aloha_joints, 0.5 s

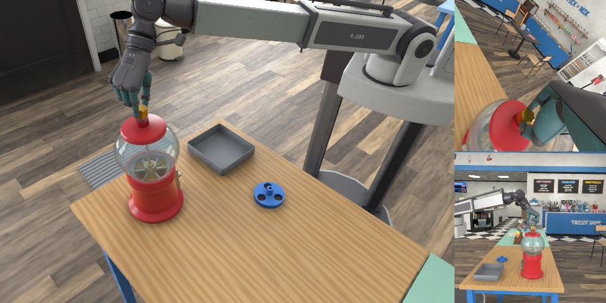R joints 45 100 273 30 -78 -55, 682 -493 360, 0 0 -100, 99 16 0, 7, tips 15 27 121, 15 65 123, 7 33 70, -8 28 65, -17 31 56. Torso joints 692. Base. Camera 1153 -5 835, -65 -34 -68, -49 87 3
[0.785, 1.742, 0.273, 0.525, -1.356, -0.962, 0.07, 0.015, 0.027, 0.121, 0.015, 0.065, 0.123, 0.007, 0.033, 0.070, -0.008, 0.028, 0.065, -0.017, 0.031, 0.056, 0.692, 0.000, 0.000, 0.000]

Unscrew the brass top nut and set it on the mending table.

[0.786, 1.776, 0.273, 0.508, -1.365, -0.907, 0.00, 0.016, 0.039, 0.118, 0.017, 0.051, 0.120, 0.007, 0.033, 0.070, -0.008, 0.028, 0.063, -0.017, 0.031, 0.057, 0.692, 0.000, 0.000, 0.000]
